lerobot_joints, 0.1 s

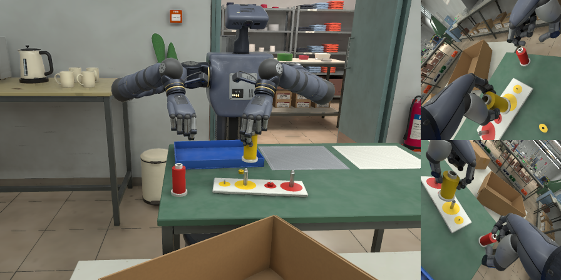R joints 79 57 -62 98 71 -75 24, 600 -280 147, 0 0 -100, 97 25 0, 17, tips 17 24 107, 17 70 108, 6 44 74, -10 40 66, -22 40 59. L joints 85 3 -67 68 60 -76 26, 635 -93 151, -1 0 -100, -83 56 1, 30, tips 15 -22 124, 24 -67 125, 6 -68 125, -10 -42 56, -22 -41 51. Torso joints 572. Base. Camera 1583 -347 465, -94 13 -31, 13 99 1
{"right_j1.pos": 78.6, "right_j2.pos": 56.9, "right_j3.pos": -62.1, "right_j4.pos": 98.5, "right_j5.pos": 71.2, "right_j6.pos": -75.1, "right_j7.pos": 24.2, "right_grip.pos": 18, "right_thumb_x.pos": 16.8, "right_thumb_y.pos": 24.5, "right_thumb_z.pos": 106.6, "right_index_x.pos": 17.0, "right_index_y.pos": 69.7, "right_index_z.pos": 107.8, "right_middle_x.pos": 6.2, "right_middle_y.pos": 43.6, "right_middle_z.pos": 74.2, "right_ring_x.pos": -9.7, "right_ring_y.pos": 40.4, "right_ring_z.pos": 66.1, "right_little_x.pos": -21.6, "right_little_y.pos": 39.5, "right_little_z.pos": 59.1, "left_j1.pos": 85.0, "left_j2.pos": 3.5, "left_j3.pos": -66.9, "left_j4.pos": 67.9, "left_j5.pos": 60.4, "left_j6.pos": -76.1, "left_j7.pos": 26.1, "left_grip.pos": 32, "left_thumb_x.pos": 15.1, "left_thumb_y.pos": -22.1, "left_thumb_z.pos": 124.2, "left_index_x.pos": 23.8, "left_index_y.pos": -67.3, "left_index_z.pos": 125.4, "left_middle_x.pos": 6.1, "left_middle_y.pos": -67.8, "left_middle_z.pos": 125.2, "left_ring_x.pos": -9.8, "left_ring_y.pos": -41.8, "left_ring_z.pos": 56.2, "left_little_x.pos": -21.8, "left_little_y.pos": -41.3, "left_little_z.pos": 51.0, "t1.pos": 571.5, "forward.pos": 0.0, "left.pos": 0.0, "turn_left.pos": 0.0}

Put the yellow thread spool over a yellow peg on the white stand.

{"right_j1.pos": 78.7, "right_j2.pos": 56.9, "right_j3.pos": -62.1, "right_j4.pos": 98.5, "right_j5.pos": 71.2, "right_j6.pos": -75.1, "right_j7.pos": 24.2, "right_grip.pos": 18, "right_thumb_x.pos": 16.6, "right_thumb_y.pos": 24.4, "right_thumb_z.pos": 106.3, "right_index_x.pos": 16.9, "right_index_y.pos": 69.9, "right_index_z.pos": 107.6, "right_middle_x.pos": 6.2, "right_middle_y.pos": 43.8, "right_middle_z.pos": 73.7, "right_ring_x.pos": -9.7, "right_ring_y.pos": 40.4, "right_ring_z.pos": 66.1, "right_little_x.pos": -20.9, "right_little_y.pos": 39.6, "right_little_z.pos": 58.7, "left_j1.pos": 85.1, "left_j2.pos": -0.1, "left_j3.pos": -67.2, "left_j4.pos": 61.0, "left_j5.pos": 59.6, "left_j6.pos": -73.2, "left_j7.pos": 23.4, "left_grip.pos": 16, "left_thumb_x.pos": 16.0, "left_thumb_y.pos": -34.8, "left_thumb_z.pos": 121.5, "left_index_x.pos": 22.8, "left_index_y.pos": -60.7, "left_index_z.pos": 123.8, "left_middle_x.pos": 6.0, "left_middle_y.pos": -62.3, "left_middle_z.pos": 123.5, "left_ring_x.pos": -10.6, "left_ring_y.pos": -43.3, "left_ring_z.pos": 55.6, "left_little_x.pos": -21.7, "left_little_y.pos": -42.0, "left_little_z.pos": 51.3, "t1.pos": 571.6, "forward.pos": 0.0, "left.pos": 0.0, "turn_left.pos": 0.0}
